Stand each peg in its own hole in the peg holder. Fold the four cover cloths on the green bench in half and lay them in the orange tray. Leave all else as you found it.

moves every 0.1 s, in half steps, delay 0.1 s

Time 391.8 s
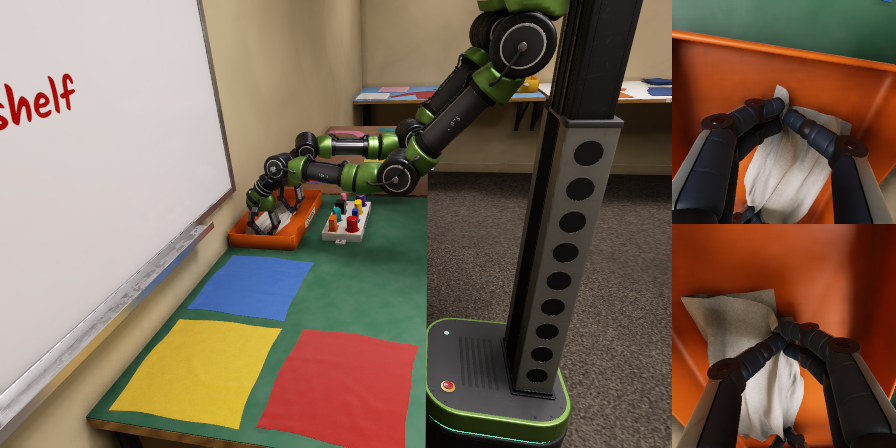C527 R454650574498600501597502474000t500494646i512506647m488505647e559593576 L438651528498600500401498516000t500508643i512492645m488492645e538593495

R496474501500500498500 L500472500500500498500
R496472501500500498500 L500470502
R496472501 L500470502500500498500
R494472501500500498500 L498474502499500496500
R494476499500500498500 L498476502i500502499
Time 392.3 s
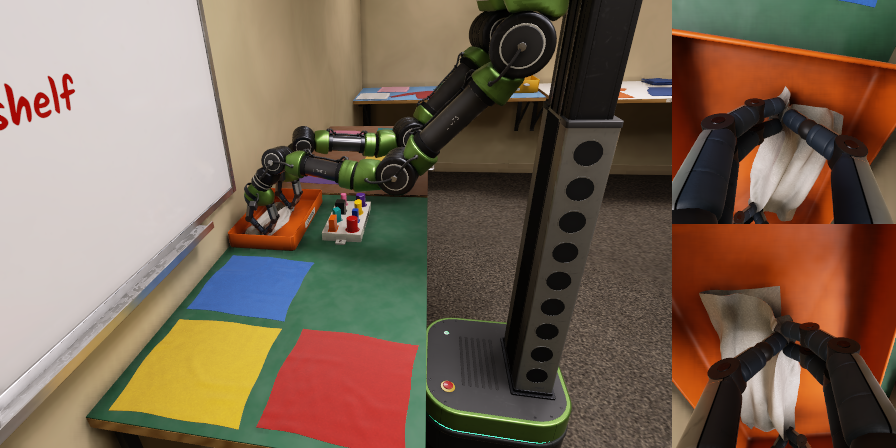C527 R453646574499600501597501474000t500494646i512506647m488505647e557592576 L438646529499600500401499516000t500508643i512492645m488492645e537592495

R496480499 L498482502
R500488500500500498500 L502488502
hold
hold
L502498500
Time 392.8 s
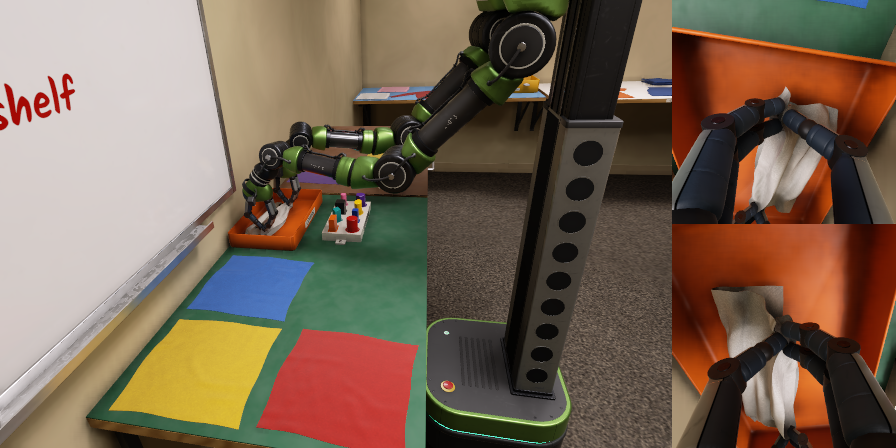C527 R452643574500600500597500474000t500494646i512506647m488505647e556590576 L438643529500600500401500516000t500508643i512492645m488492645e536591496

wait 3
R500494500500500502500 L502494500500500502500
R496486501501500506500 L502486500501500506500
R492476502503500512500 L500476500503500512500
R488466503503500516500 L496466501503500516500
R486460503504500520500 L495458503504500520500
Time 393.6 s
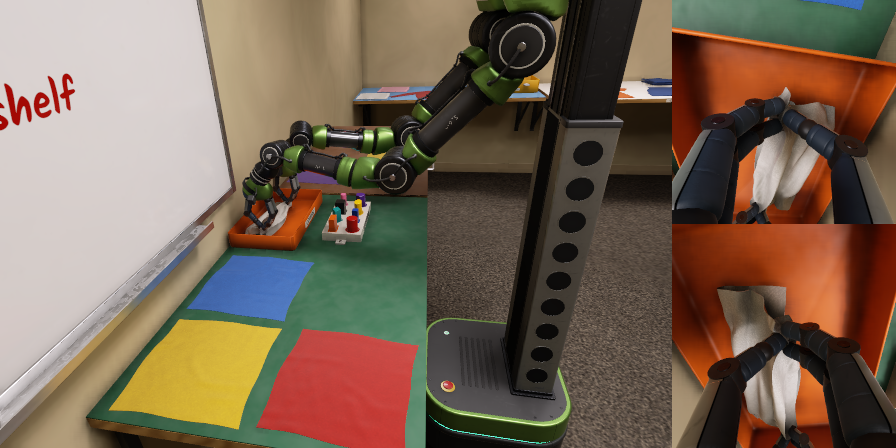C527 R451641574498600501597502474000t500494646i512506647m488505647e556591576 L437642529498600500401498516000t500508643i512492645m488492645e537592495

R482454504505500521500 L495454503505500521500
R482454504505500523500 L494452501503500522500
R480452504505500523500 L492452502503500522500
R483454506505500523500 L492452502503500522500
R481454506505500521500 L490452502505500523500
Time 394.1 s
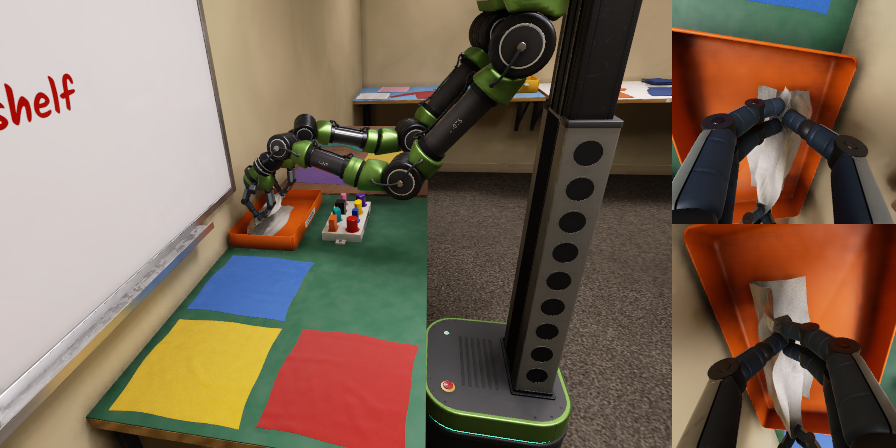C527 R447632575483598504595517475000t500494646i512506647m488505647e559593576 L435633529483599503403483516000t500508643i512492645m488492645e542596494

R481454506507500521500 L490454502505500523500
R480454504507500521500 L488454503503500522500
R482454504507500521500 L488454503503500522500
R484458503504500520500 L488458503502500520500
R487466505503500516500 L492466502503500516500
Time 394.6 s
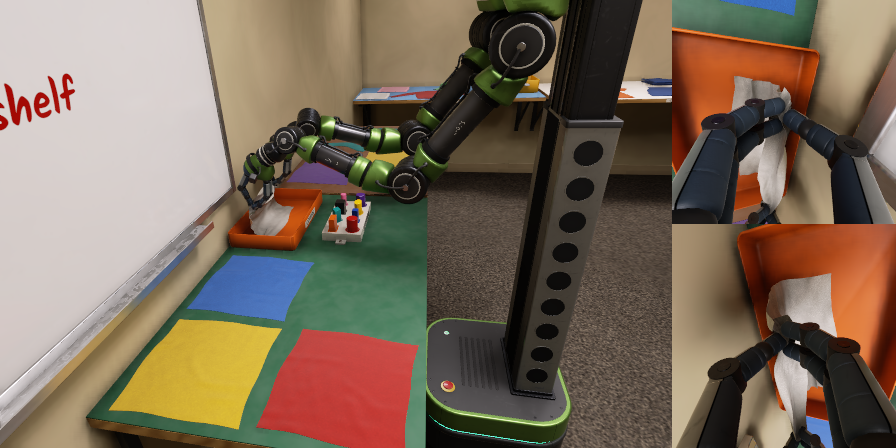C527 R442623576468594508591533476000t500494646i512506647m488505647e561595575 L432623530468595506407467515000t500508643i512493645m488492645e545598493

R491476504503500512500 L494474501503500512500
R497484503
R500492500501500504500
hold
hold
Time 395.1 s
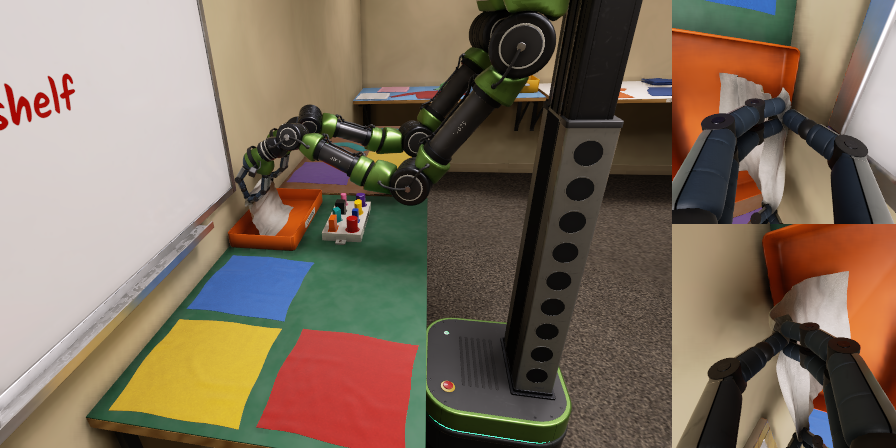C527 R440618577461592510588540476000t500494646i512506647m488505647e561595575 L431619530460592507410460514000t500508643i512493645m488492645e546599493

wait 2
R506492501 L506492501
R513484501 L513484501
R521470502 L521470502
R529458502 L531458499
R537448502 L537448500
